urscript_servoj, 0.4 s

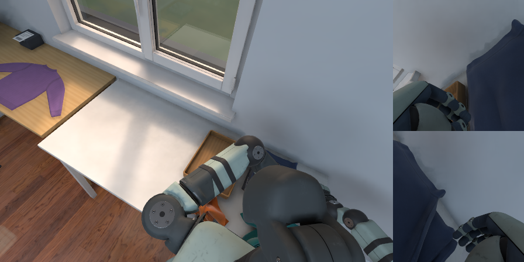R joints 76 49 83 100 31 37 -71, 573 -187 109, 16 0 -99, 97 20 16, 48, tips 13 9 105, 18 70 105, 3 69 105, -11 70 102. L joints 101 -13 50 87 78 21 44, 509 29 112, 11 7 -99, -86 -50 -13, 0, tips 10 -41 100, 18 -44 103, 3 -51 105, -10 -54 102. Torso joints 788. Base. Camera -44 87 1028, 53 29 -80, 55 -83 7
servoj([1.3285, 0.8521, 1.4527, 1.7494, 0.5445, 0.6505, -1.2369]) # right
rq_move(104) # right
set_thumb([0.013, 0.009, 0.105]) # right
set_index([0.018, 0.070, 0.105]) # right
set_middle([0.003, 0.069, 0.105]) # right
set_ring([-0.011, 0.070, 0.102]) # right
servoj([1.7585, -0.2332, 0.8808, 1.5217, 1.3656, 0.3701, 0.7680]) # left
rq_move(255) # left
set_thumb([0.010, -0.041, 0.100]) # left
set_index([0.018, -0.044, 0.103]) # left
set_middle([0.003, -0.051, 0.105]) # left
set_ring([-0.010, -0.054, 0.102]) # left
set_torso([0.788])
set_base([0.000, 0.000, 0.0000])

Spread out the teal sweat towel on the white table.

servoj([1.3166, 0.8235, 1.4758, 1.7552, 0.6220, 0.7147, -1.1081]) # right
rq_move(102) # right
set_index([0.018, 0.069, 0.105]) # right
servoj([1.7825, -0.2798, 0.8457, 1.5289, 1.3443, 0.2722, 0.8484]) # left
rq_move(146) # left
set_thumb([0.012, -0.014, 0.104]) # left
set_index([0.018, -0.064, 0.105]) # left
set_middle([0.003, -0.065, 0.105]) # left
set_ring([-0.010, -0.065, 0.102]) # left
